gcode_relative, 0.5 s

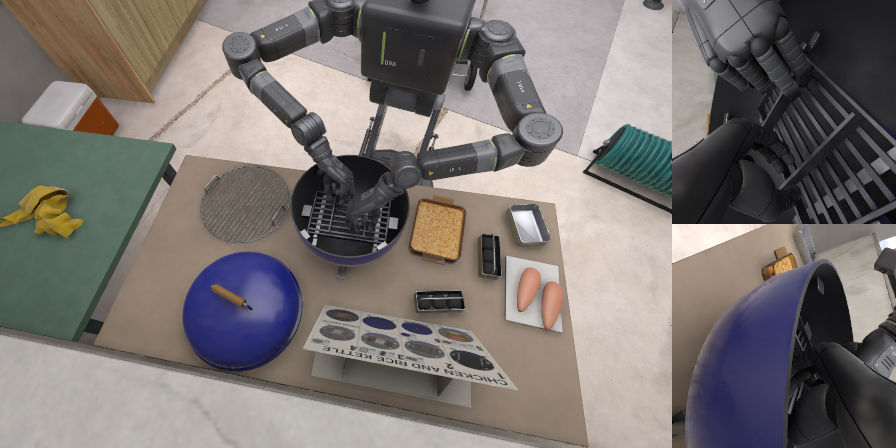R 506 -59 127, 52 2 -85, -16 99 -7, 21, tips 15 29 124, 24 64 125, 6 65 126, -10 40 66, -22 39 59. L 568 53 127, 40 20 -90, -24 96 10, 22, tips 15 -29 124, 24 -67 126, 6 -65 126, -10 -41 66, -21 -39 59. Base. Camera 979 159 973, -41 -20 -89, -37 93 -3

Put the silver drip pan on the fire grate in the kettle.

T1 G91 G1 X0.3 Y-0.1 Z75.6
T2 G91 G1 X0.2 Y0.8 Z75.8 A0.0 B0.0 C0.0 S21.5
T2 M100 (index) -0.7 1.2 -0.6
